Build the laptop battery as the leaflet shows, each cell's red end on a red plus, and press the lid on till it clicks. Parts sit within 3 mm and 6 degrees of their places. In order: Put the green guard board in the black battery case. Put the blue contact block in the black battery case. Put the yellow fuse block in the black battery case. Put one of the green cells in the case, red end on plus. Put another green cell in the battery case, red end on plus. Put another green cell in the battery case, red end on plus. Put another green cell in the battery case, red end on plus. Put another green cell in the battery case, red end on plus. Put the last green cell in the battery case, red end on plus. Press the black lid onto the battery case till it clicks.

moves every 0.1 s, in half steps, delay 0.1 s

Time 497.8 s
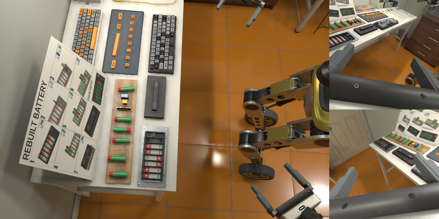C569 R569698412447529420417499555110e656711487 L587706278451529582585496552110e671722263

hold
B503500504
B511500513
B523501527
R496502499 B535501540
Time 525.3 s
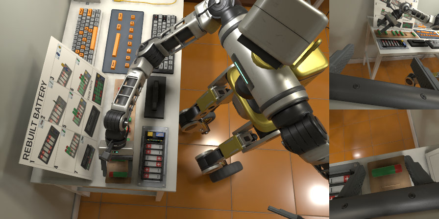C569 R473754283499576435400500501075e498720386 L578706242413529539540496592110e655722278

R500520500e511510495
R500512500
hold
hold
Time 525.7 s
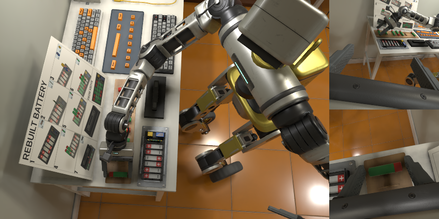C569 R472758283499576435400500501075e500722385 L578706242413529539540496592110e655722278

R500500500500500500483
hold
hold
hold
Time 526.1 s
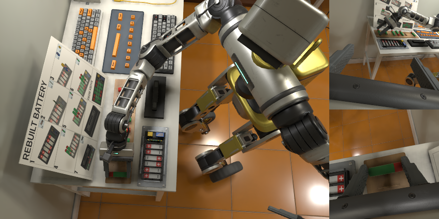C569 R472758283499576435400500501064e500722385 L578706242413529539540496592110e655722278

hold
R500500500500500500492
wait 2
R500484500
R502470501
R504456501
R513454499
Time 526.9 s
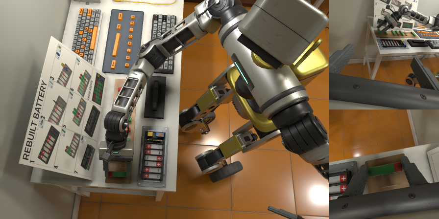C569 R472756283499576435400500501064e500721385 L578706242413529539540496592110e655722278

R530462499
R554478498501502498500
R582490500501504498500
R598494499500504500500
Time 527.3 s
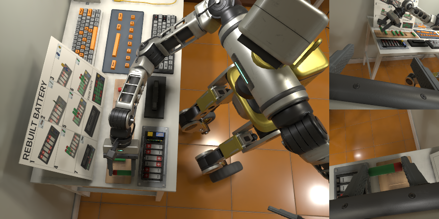C569 R477748283499576435400500501064e499720386 L578706242413529539540496592110e655722278

R596498497500504500500
R583500498
R559516499
R534530499
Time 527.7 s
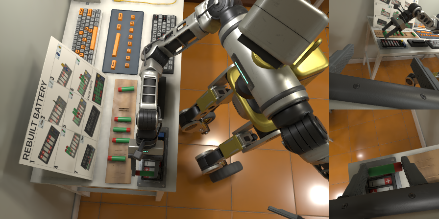C569 R498747283497576436400500504064e503725387 L578706242413529539540496592110e655722278

R513532499
R504528501
R500518500
hold
